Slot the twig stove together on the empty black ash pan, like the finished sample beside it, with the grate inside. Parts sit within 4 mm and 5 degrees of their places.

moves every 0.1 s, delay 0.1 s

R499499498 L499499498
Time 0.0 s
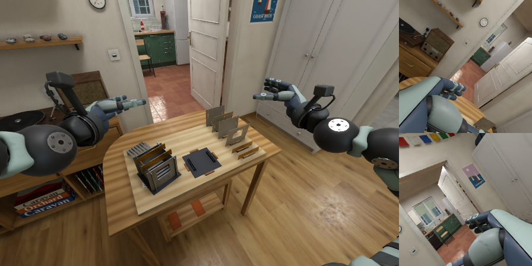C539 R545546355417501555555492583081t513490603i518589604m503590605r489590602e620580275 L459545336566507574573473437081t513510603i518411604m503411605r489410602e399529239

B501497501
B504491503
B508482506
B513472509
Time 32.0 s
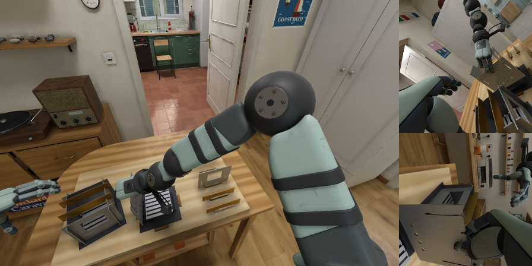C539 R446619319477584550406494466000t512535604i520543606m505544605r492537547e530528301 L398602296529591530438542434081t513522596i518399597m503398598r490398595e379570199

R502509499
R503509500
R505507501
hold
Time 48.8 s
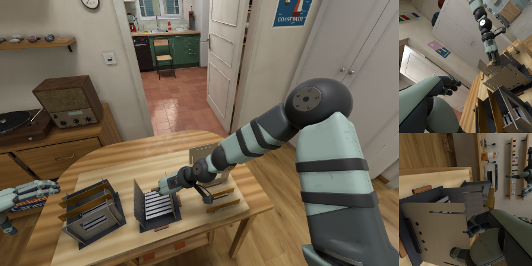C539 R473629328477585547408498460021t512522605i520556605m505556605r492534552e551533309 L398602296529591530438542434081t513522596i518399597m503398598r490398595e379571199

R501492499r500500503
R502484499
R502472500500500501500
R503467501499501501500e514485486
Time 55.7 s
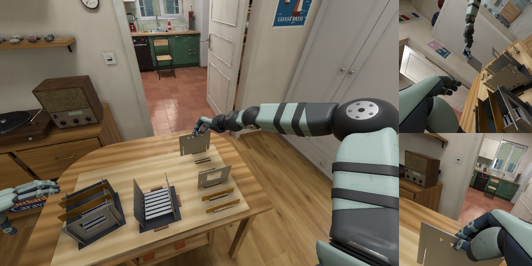C539 R493602378444583496475488596000t513535604i520543606m505544605r492534550e573538309 L398602296529591530438542434081t513522596i518399597m503398598r490398595e378571199

R470471481497500499500
R470482471
R469492462
R469499456r500501499e486489495
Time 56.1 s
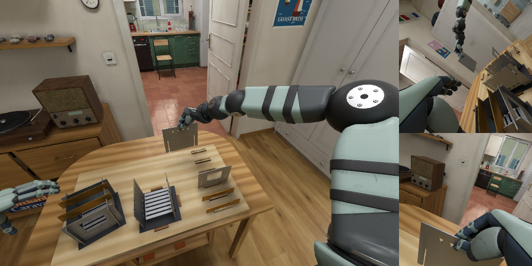C539 R479592368445583493474492596000t513535604i520543606m505544605r492535548e565530305 L398602296529591530438542434081t513522596i518399597m503398598r490398595e378571199

R469500455
R469500456
R469500457
R474500462
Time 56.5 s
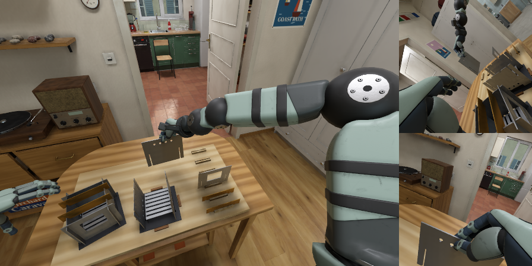C539 R465592349445583493474491596000t513535604i520543606m505544605r492536547e556525302 L398602296529591530438542434081t513522596i518399597m503398598r490398595e378571199

R479500469
R488503481
R496506491
R500504497
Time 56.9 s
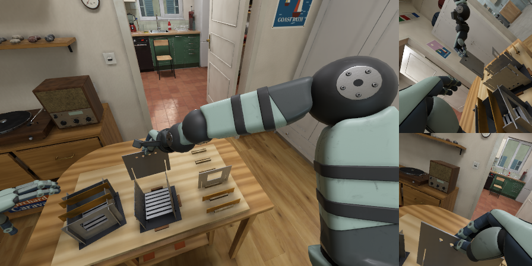C539 R457594338445583493474491596000t513535604i520543606m505544605r492536547e550523300 L398602296529591530438542434081t513522596i518399597m503398598r490398595e379571199

hold
hold
hold
hold
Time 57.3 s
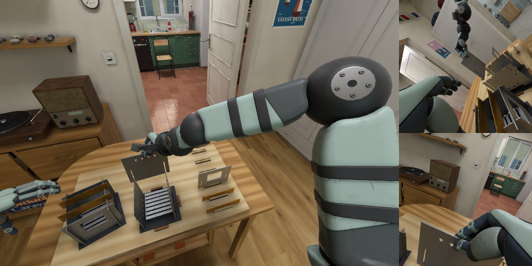C539 R457594337445583493474491596000t513535604i520543606m505544605r492536547e550523300 L398602296529591530438542434081t513522596i518399597m503398598r490398595e379571199

R500501500502502501500
R500503500503504501500
hold
R501500499501502500500
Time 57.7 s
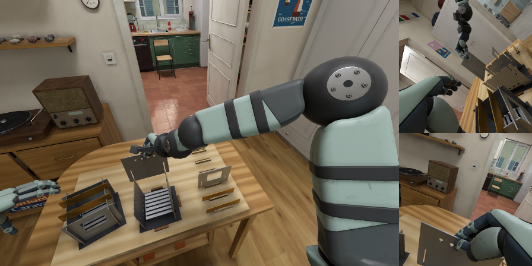C539 R456595338444583497477489597000t513535604i520543606m505544605r492536547e547523300 L398602296529591530438542434081t513522596i518399597m503398598r490398595e379571199

R501499499501501500500
hold
R502499500
R502500500
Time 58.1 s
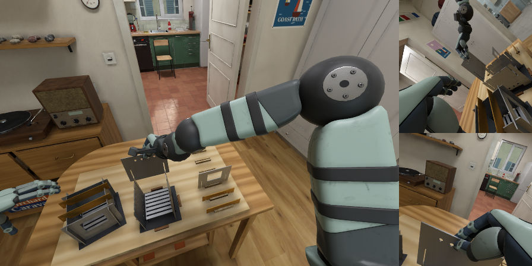C539 R456595338444583498478488597000t513535604i520543606m505544605r492536547e547523300 L398602296529591530438542434081t513522596i518399597m503398598r490398595e379571199

R502501500501500500500
R502504499
R502509499
R501516499
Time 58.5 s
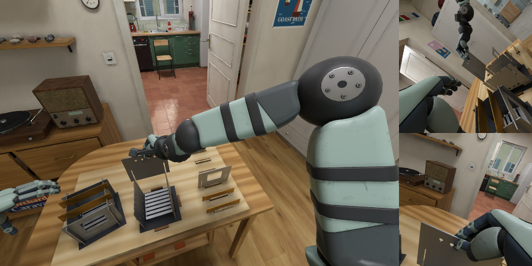C539 R456597338445583499478487597000t513535604i520543606m505544605r492536547e546524301 L398602296529591530438542434081t513522596i518399597m503398598r490398595e379571199

R501522499
R502524499
R502524499
R502518499
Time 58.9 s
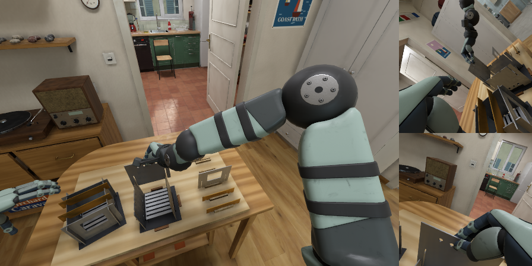C539 R456607338445583499478487597000t513535604i520543606m505544605r492536547e543528304 L398602296529591530438542434081t513522596i518399597m503398598r490398595e379571199

R502512499
R501509499
R501509499
R502510499
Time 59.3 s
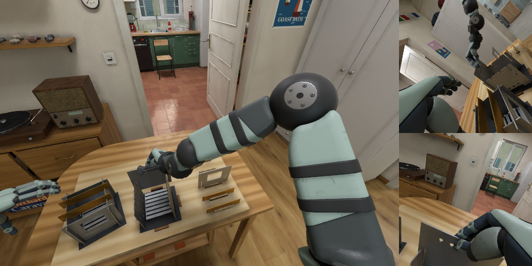C539 R456613338445583499478487597000t513535604i520543606m505544605r492536547e541531307 L398602296529591530438542434081t513522596i518399597m503398598r490398595e379571199

R503510500
R504510500
R504509500
R503510499
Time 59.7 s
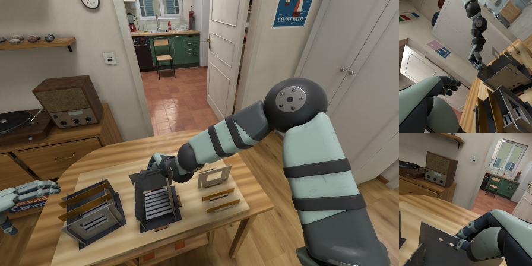C539 R457618338445583499478487597000t513535604i520543606m505544605r492536547e540534308 L398602296529591530438542434081t513522596i518399597m503398598r490398595e379571199

R502511499
R501513499
R501514499
R502512499
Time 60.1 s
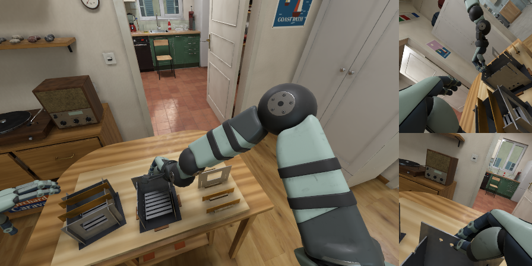C539 R457623338445583499478487597000t513535604i520543606m505544605r492536547e538537311 L398602296529591530438542434081t513522596i518399597m503398598r490398595e379571199

R502508499
R502504499
hold
hold
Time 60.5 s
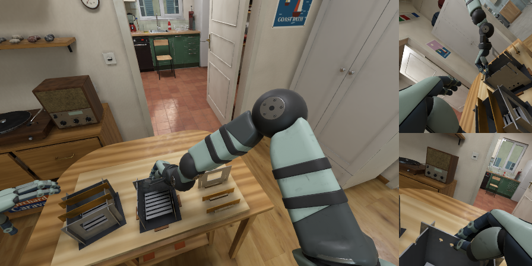C539 R457627338445583499478487597000t513535604i520543606m505544605r492536547e538539311 L398602296529591530438542434081t513522596i518399597m503398598r490398595e379571199

hold
R501500499t502519491i497489495m499490494
Rt500499500i500499500m500499500
Ri500501500m500501500
hold
